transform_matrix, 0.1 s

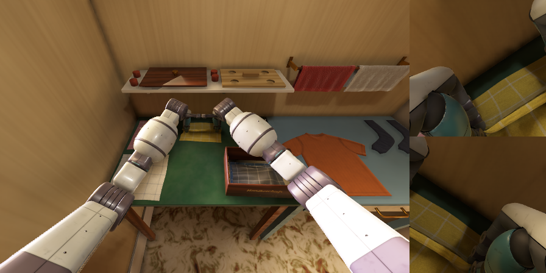R 891 -75 33, 1 0 -100, 100 0 1, 0, tips 21 46 154, 31 61 155, 6 60 154. L 895 106 33, 1 1 -100, -100 0 -1, 0, tips 20 -42 154, 26 -60 154, 6 -60 154. Base. Head 0 46. Camera 188 0 682, 70 0 -72, 0 -100 0
right matrix: 0.001 1.000 0.005 0.891 1.000 -0.001 -0.004 -0.075 -0.004 0.005 -1.000 0.033; gripper: 0.000; thumb: 0.021 0.046 0.154; index: 0.031 0.061 0.155; middle: 0.006 0.060 0.154
left matrix: -0.003 -1.000 0.008 0.895 -1.000 0.003 0.009 0.106 -0.009 -0.008 -1.000 0.033; gripper: 0.000; thumb: 0.020 -0.042 0.154; index: 0.026 -0.060 0.154; middle: 0.006 -0.060 0.154
base: 0.000 0.000 0.000
head: -0.002 0.798

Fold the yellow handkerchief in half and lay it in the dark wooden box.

right matrix: 0.000 1.000 0.004 0.877 1.000 0.000 -0.004 -0.075 -0.004 0.004 -1.000 0.051; thumb: 0.024 0.076 0.143; index: 0.029 0.043 0.147; middle: 0.006 0.053 0.150
left matrix: -0.004 -1.000 0.007 0.880 -1.000 0.004 0.008 0.106 -0.008 -0.007 -1.000 0.051; thumb: 0.024 -0.072 0.143; index: 0.029 -0.043 0.147; middle: 0.007 -0.054 0.150
